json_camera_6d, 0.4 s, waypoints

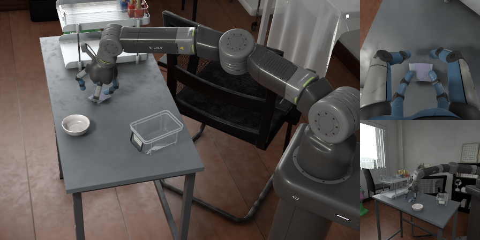R -282 -102 1703, -34 53 77, 94 19 29, 59, tips 0 -37 147, 37 0 147, 2 38 147, -36 1 146. Camera 1061, 7 -76 -64
{"arm": {"position": [-0.282, -0.102, 1.703], "rotation": [-0.005, -0.824, 0.567, 0.939, 0.191, 0.286], "gripper": 0.059, "thumb": [0.000, -0.037, 0.147], "index": [0.037, 0.000, 0.147], "middle": [0.002, 0.038, 0.147], "ring": [-0.036, 0.001, 0.146]}}

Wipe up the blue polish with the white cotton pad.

{"arm": {"position": [-0.266, -0.084, 1.692], "rotation": [-0.028, -0.782, 0.623, 0.962, 0.149, 0.229], "gripper": 0.063, "thumb": [0.000, -0.037, 0.147], "index": [0.037, 0.000, 0.147], "middle": [-0.002, 0.042, 0.148], "ring": [-0.040, 0.002, 0.147]}}
